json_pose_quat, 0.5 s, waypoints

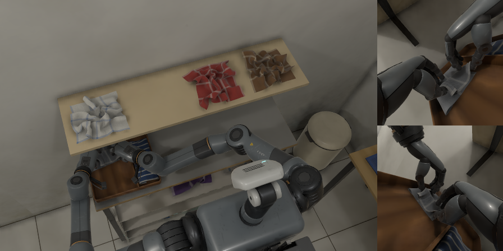R 551 315 45, 37 27 -89, 72 53 45, 16, tips 17 31 123, 25 63 124, 6 63 124, -14 63 121. L 572 396 46, 42 -19 -89, -82 34 -46, 20, tips 17 -28 124, 25 -65 125, 6 -65 125, -14 -65 121. Base. Camera -152 291 1501, 44 -19 -88, -34 -94 3
{"right": {"position": [0.551, 0.315, 0.045], "rotation": [0.106, 0.438, 0.868, 0.207], "gripper": 0.016, "thumb": [0.017, 0.031, 0.123], "index": [0.025, 0.063, 0.124], "middle": [0.006, 0.063, 0.124], "ring": [-0.014, 0.063, 0.121]}, "left": {"position": [0.572, 0.396, 0.046], "rotation": [0.125, -0.540, 0.808, -0.199], "gripper": 0.020, "thumb": [0.017, -0.028, 0.124], "index": [0.025, -0.065, 0.125], "middle": [0.006, -0.065, 0.125], "ring": [-0.014, -0.065, 0.121]}, "base": [0.000, 0.000, 0.000]}

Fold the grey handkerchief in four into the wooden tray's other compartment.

{"right": {"position": [0.466, 0.242, 0.106], "rotation": [0.112, 0.476, 0.849, 0.201], "gripper": 0.032, "thumb": [0.017, 0.023, 0.123], "index": [0.025, 0.071, 0.124], "middle": [0.006, 0.071, 0.124], "ring": [-0.014, 0.071, 0.121]}, "left": {"position": [0.482, 0.420, 0.104], "rotation": [0.127, -0.546, 0.804, -0.199], "gripper": 0.032, "thumb": [0.017, -0.023, 0.124], "index": [0.025, -0.071, 0.125], "middle": [0.006, -0.071, 0.125], "ring": [-0.014, -0.071, 0.121]}}
